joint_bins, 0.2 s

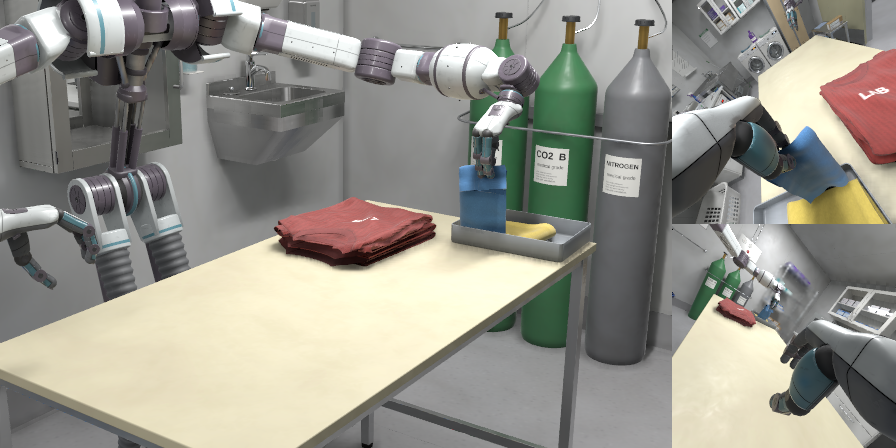R joints 45 77 -42 67 153 -79 -103, 576 -609 183, 17 46 -87, 30 81 50, 60, tips 21 18 153, 30 98 155, 6 98 155. L joints 80 50 -58 57 109 -83 -79, 789 436 207, 1 -6 -100, -16 98 -6, 5, tips 26 -41 154, 30 -67 156, 6 -65 154. Torso joints 530. Base. Camera 2035 -1505 764, -64 71 -29, 74 67 0

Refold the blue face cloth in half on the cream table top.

128 128 128 128 128 128 128 129 128 128 128 128 128 128 128 128 128 126 127 128 131 127 131 131 0 128 128 128 128 128 128 128 128 128 128 128 128 128
